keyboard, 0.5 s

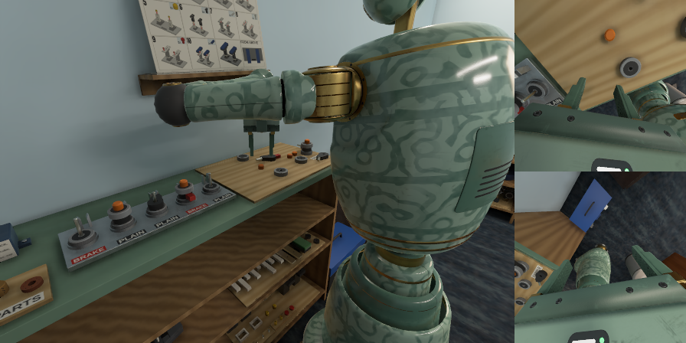R 532 193 1095, 0 100 0, 99 0 11, 110. L 8 267 772, -1 100 0, 100 1 2, 52. Base. Camera 371, -1 40 92, 100 2 0

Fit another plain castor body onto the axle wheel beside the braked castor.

L> d93 f14 w68 e10
